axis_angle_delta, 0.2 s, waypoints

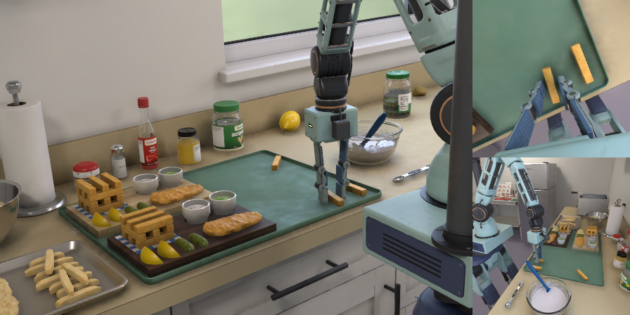R 382 -1 27, 0 0 -100, -17 -99 0, 29. Base. Camera -625 803 541, 82 -47 -32, -51 -86 -6

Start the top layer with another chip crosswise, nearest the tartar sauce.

position: 0.0 0.0 0.0; gripper: 1.3
